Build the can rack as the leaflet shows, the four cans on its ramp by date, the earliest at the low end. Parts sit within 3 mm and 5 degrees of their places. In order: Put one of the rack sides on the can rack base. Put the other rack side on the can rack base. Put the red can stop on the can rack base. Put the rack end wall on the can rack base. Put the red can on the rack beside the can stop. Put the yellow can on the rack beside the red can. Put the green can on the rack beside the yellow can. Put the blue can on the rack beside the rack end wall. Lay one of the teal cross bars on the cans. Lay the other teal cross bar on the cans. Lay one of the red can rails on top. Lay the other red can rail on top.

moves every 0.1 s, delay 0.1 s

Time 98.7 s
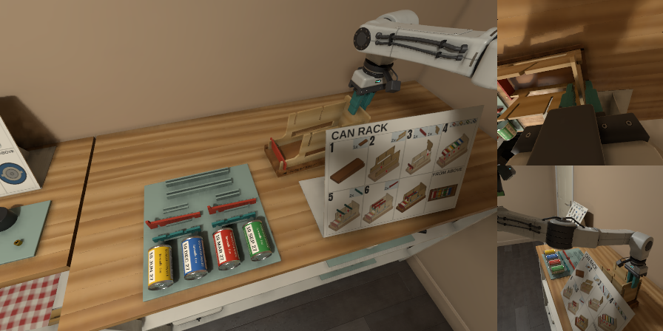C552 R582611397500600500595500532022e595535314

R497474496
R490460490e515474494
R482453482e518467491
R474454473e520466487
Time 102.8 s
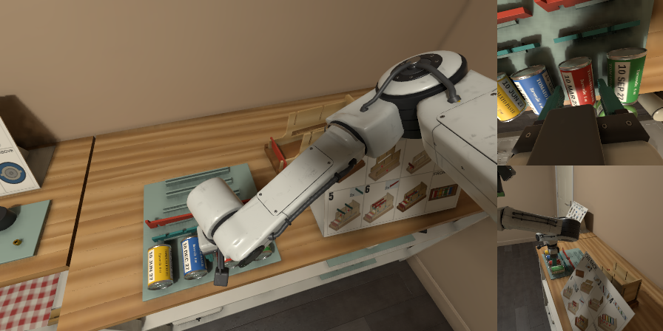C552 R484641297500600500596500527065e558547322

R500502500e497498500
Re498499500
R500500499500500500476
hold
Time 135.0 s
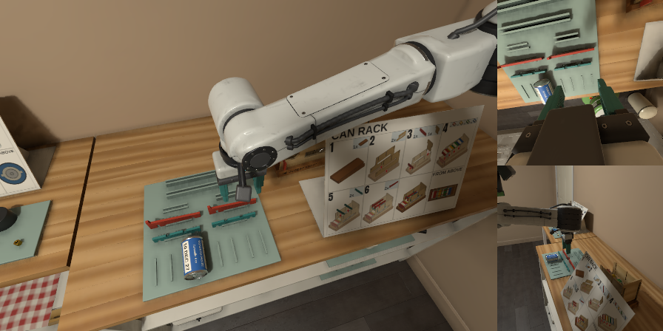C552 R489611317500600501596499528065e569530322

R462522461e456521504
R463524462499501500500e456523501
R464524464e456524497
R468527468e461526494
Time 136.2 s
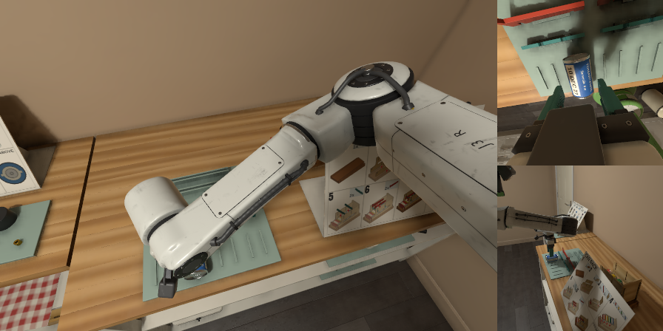C552 R464632292500600500596500527065e542549320

R501520499
R501520500
R500516499e496508497
R500511500
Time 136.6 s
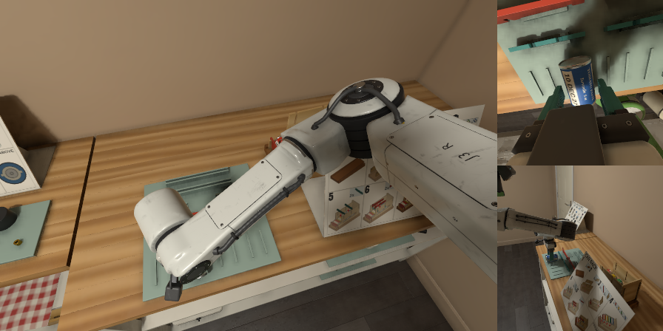C552 R465641291500600500596500527065e541554319

R500505500
hold
R500500500
R500500500500500500476
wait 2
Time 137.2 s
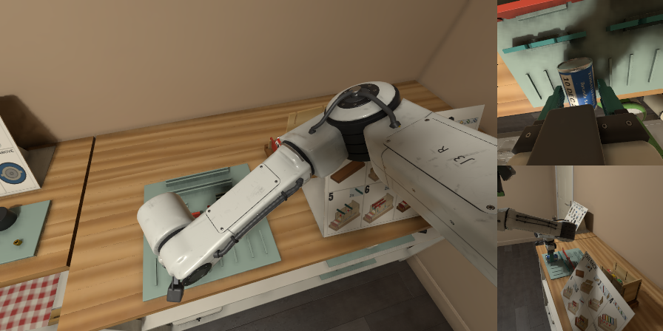C552 R465642291500600500596500527065e541554319

hold
hold
hold
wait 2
R501488500
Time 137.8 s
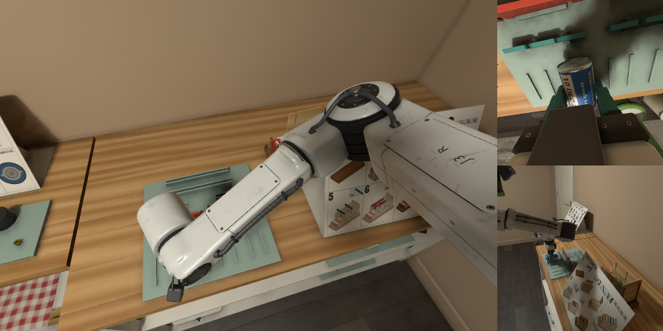C552 R465642291500600500596500527053e541554319

R502474501
R505458505e508473508
R509448509e512465509
R516444514500500499500e521461509
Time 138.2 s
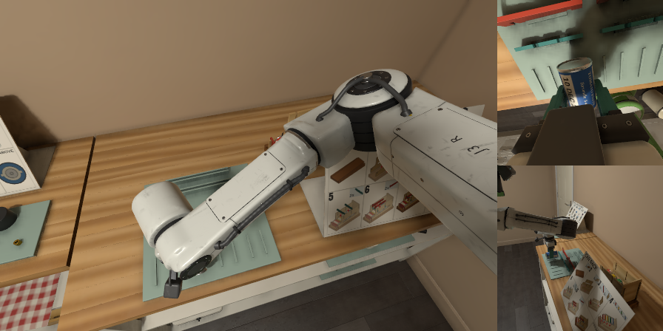C552 R466629293500600500596500527053e545544322

R522446519e527459507
R527450525500500498500
R530454529501499498500
R534458532
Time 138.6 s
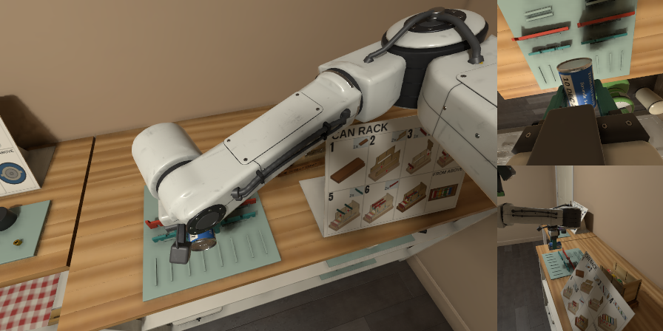C552 R476607302501600500596499527053e559528324

R537462534
R539466535500500498500e541471491
R540469537e537474489
R540471538501499498500e538478487
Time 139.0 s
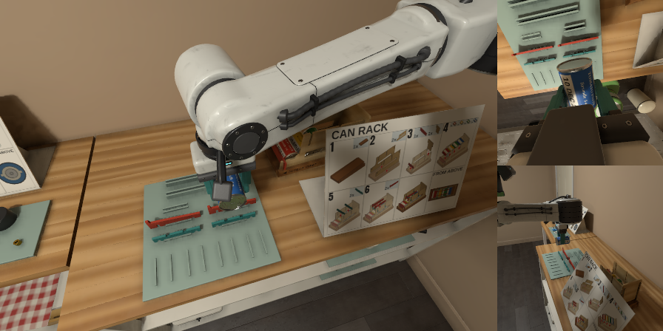C552 R492590317503600501596497528053e577516320

R542474539501499498500e536482486
R543477539e534486485
R543478539500500498500e530486485
R543480540501499498500e525489486
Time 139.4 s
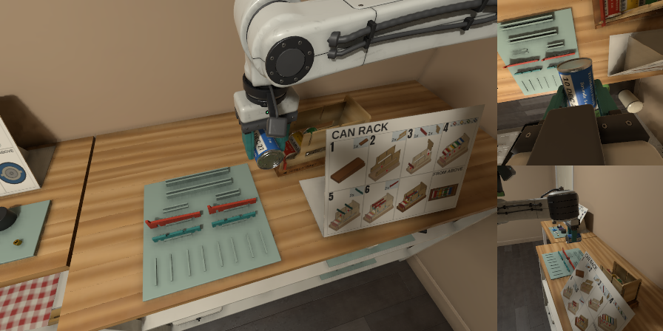C552 R510580334505600501596495529053e592510314

R543482541501499498500e522492487
R544484541501500498500e519494488
R544485541501500498500e515495490
R544487541501499498500e512497492
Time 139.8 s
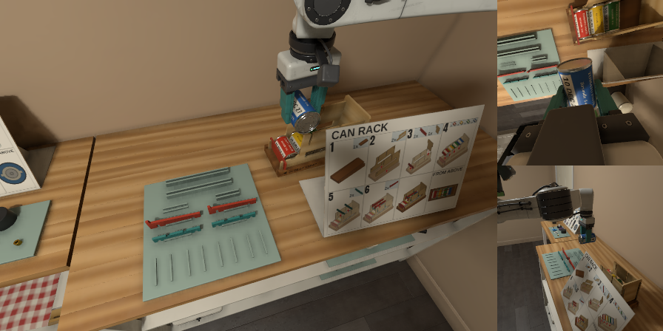C552 R529573351508600502595492530053e601507309

R545491541501499498500e510501494
R545496541501500498500e507503496
R546501542501500498500e503505499
R545509541501499498500e500509502
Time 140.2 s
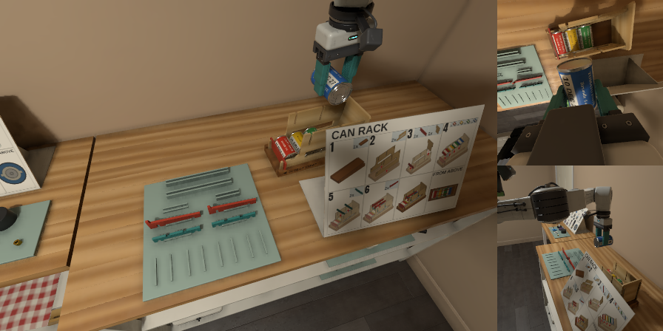C552 R549570370510599503595490530053e604508307

R542517539502499498500
R537529535
R531540529501500498500
R522549521e493527507
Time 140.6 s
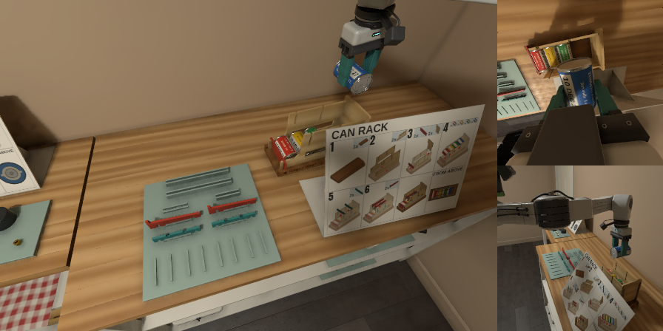C552 R567580386512599504594488531053e602518310

R513551513
R506543507
R501531502
R498515500
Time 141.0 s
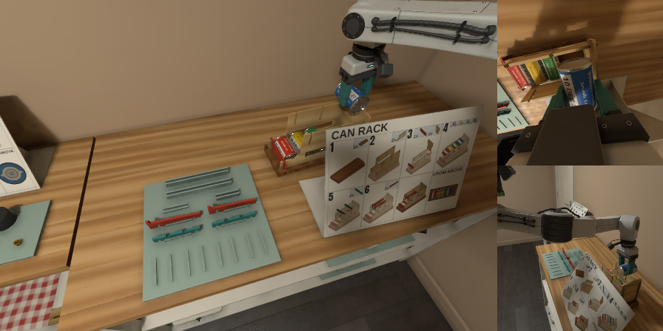C552 R572599391513599504594487531053e600528311

R499504500
hold
hold
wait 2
R499499499
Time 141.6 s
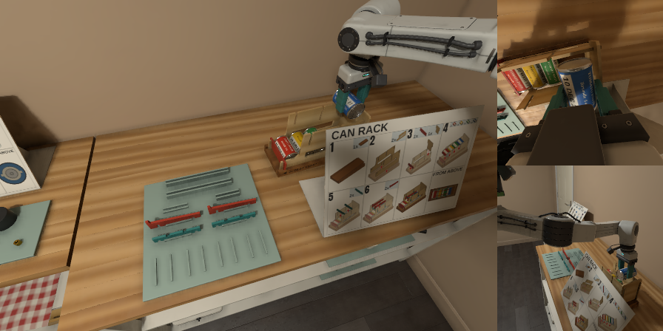C552 R572602391513599504594486531053e600529311

hold
R499499500
hold
hold
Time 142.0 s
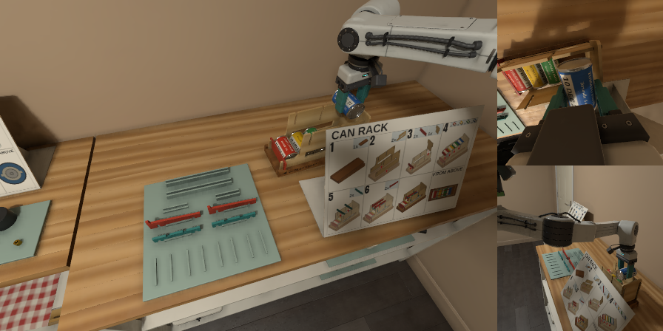C552 R572602391513599504594486531053e600529312

hold
R500504500500499500500
R499509500
R499513500
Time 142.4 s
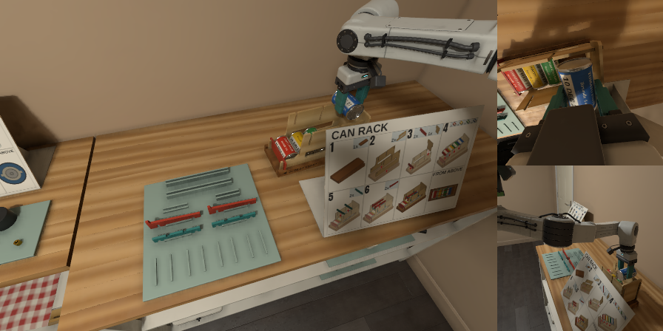C552 R571604391513599504594487532053e600531312

R500515500501500499500e498506501
R501521500e498509500
R500524500e497513500
R500526499e496515501
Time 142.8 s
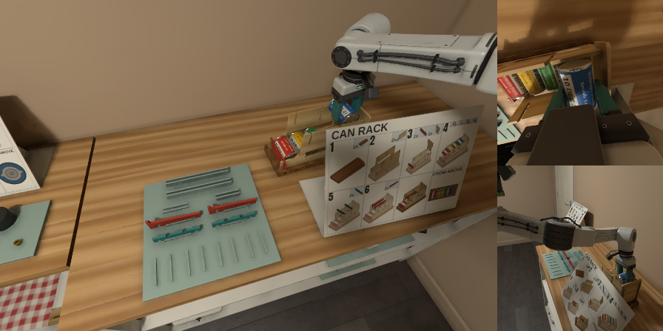C552 R571613391514599505594486532053e598535312

R500525499e495514502
R500525500
R500524500
R500525500
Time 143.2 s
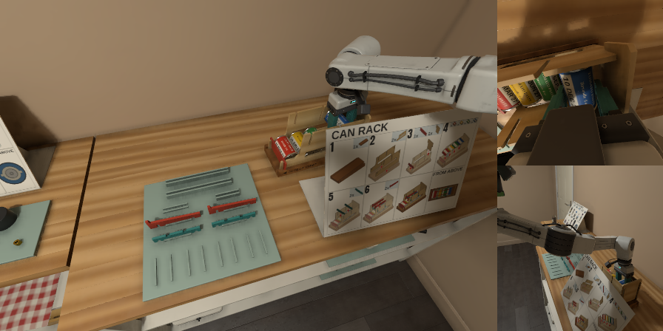C552 R571624391514599505594486532053e596542312

R500524500
R500520500
R500515500
R500510500
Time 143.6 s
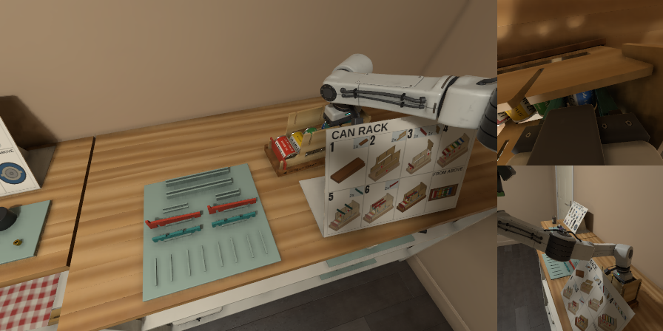C552 R571634391514599505594486532053e593548312

R500506499
hold
hold
R500500500
hold
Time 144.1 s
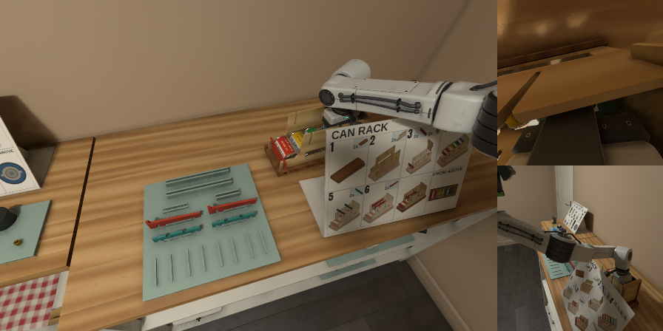C552 R571635391514599505594486532053e592549312

R500500500500500500510
R500500500500500500504
hold
hold
hold
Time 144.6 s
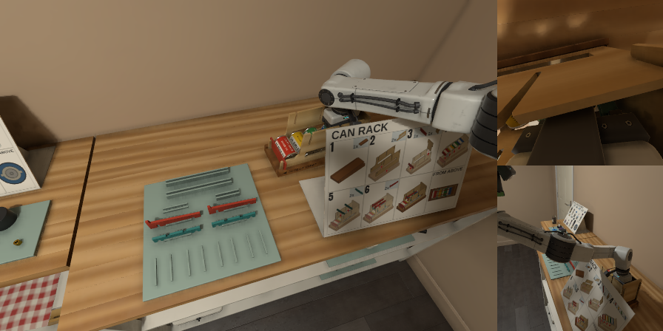C552 R571635391514599505594486532059e592549312

hold
hold
hold
R499489499e503490502
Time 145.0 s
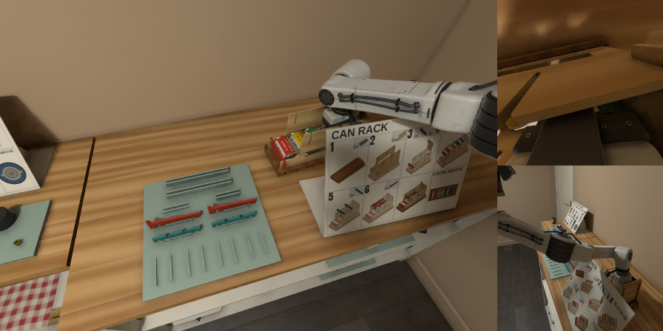C552 R571636391514599505594486532057e592549312

R497477499
R498468499
R497464498500499501500
R495454496500498501500e513472498
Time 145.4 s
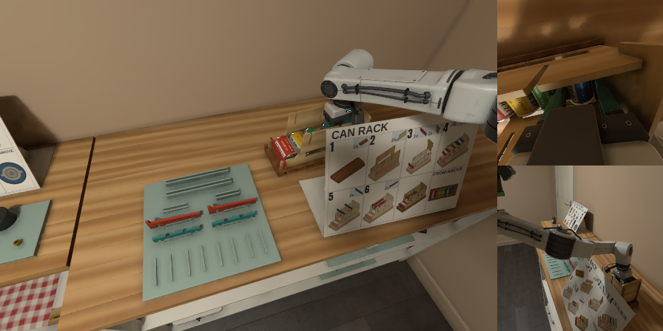C552 R571625391514599505594485532057e596541312

R491446493499496500500e512466497
R481447485499490501500e514467494
R471455477499485502464e514471493
R463470468499481502500
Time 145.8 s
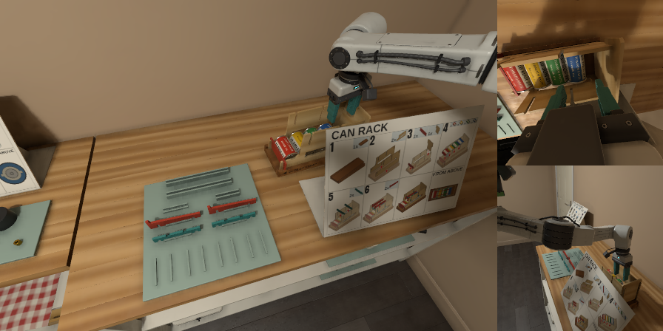C552 R564604386512599506590487542057e603528310

R456485463498477501500
R453497461498476501500e500496500
R452507460498476502500e497501502
R452512460498475502500e494506504
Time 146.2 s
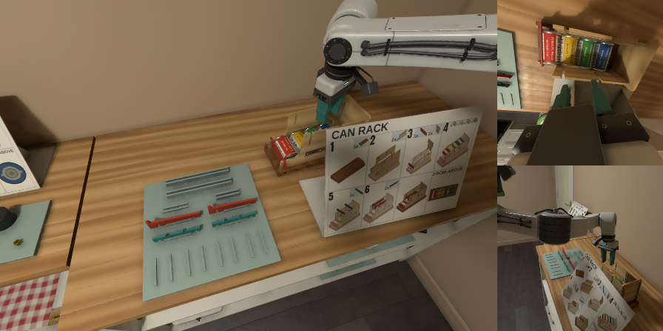C552 R546599370508599508571489569032e604525309

R452513460497475502500e490506507
R453513460497476501500
R454513460498476501500
R454516460498476501500
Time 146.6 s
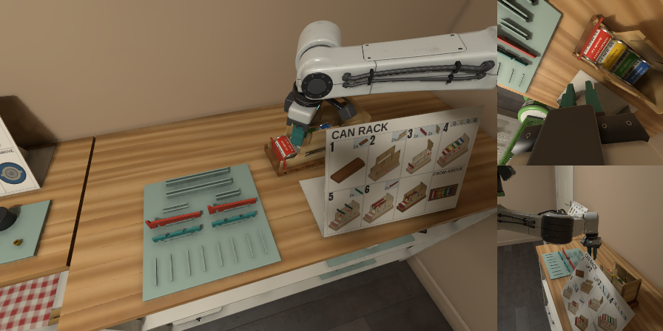C552 R525604353503600506541493591021e598529313

R454517462497476501500e475512512
R455520462497477501500e470511513
R457523463498478500500e468514512
R459528463498478500500e464519511
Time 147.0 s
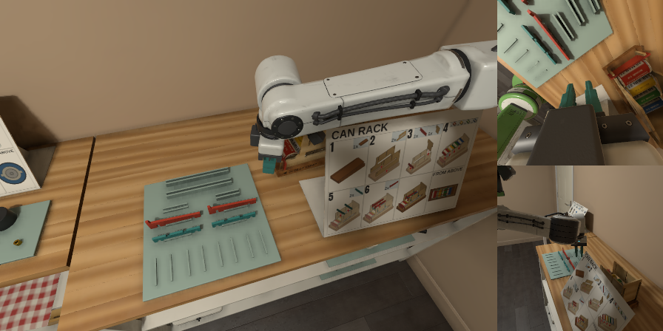C552 R506612336501600504507496600021e585534318

R461532466498479500500e466523508
R467539471498483500500e467527505
R475542478499487500500e471526502
R485537487499492500500
